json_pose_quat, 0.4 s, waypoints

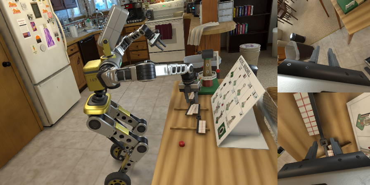R 518 -234 27, 11 -3 -99, 87 -49 11, 42. L 431 300 235, 65 0 -76, -63 -56 -53, 28. Base. Camera 291 -1251 624, -7 90 -43, 99 0 -16
{"right": {"position": [0.518, -0.234, 0.027], "rotation": [0.039, 0.861, 0.506, 0.042], "gripper": 0.042}, "left": {"position": [0.431, 0.300, 0.235], "rotation": [0.161, -0.829, 0.442, -0.304], "gripper": 0.028}, "base": [0.000, 0.000, 0.000]}

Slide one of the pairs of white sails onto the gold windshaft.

{"right": {"position": [0.518, -0.234, 0.028], "gripper": 0.012}, "left": {"rotation": [0.161, -0.829, 0.441, -0.304]}}
